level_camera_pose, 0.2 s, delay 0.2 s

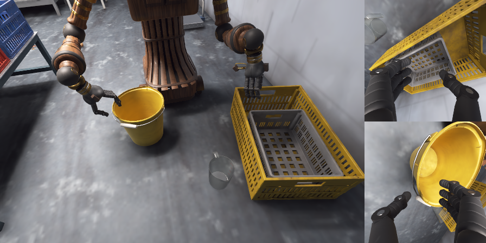R -377 604 652, 39 91 16, 69 -41 60, 60, tips 0 -40 145, 23 38 147, 0 38 147, -23 37 146. L 319 545 671, 25 95 -18, 57 0 82, 59, tips 0 39 145, 23 -38 147, 0 -38 147, -23 -37 147. Camera 915, -3 74 67, 100 5 0
R406651413539591516569459560060t500500500i500500500m500500500r500500500 L580636418525595482557500582059t500500500i500500500m500500500r500500500

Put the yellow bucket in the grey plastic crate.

R406665413539591517569459560060r500499500 L580636418525595482558500582059
